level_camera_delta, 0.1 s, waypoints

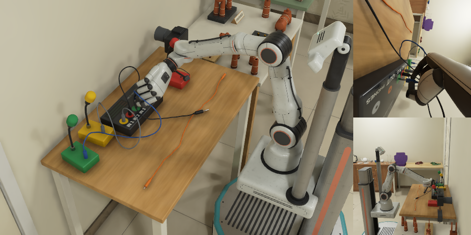R -180 1172 1352, -86 51 -4, 1 -7 -100, 0, tips 24 50 155, 26 79 157, 10 64 89, -15 61 79, -31 59 72. Base. Camera 1266, 0 69 73, 100 0 0

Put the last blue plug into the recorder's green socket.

R501505501500500500501t502510496i502490495m500499500r500501499l501500500 B500500500
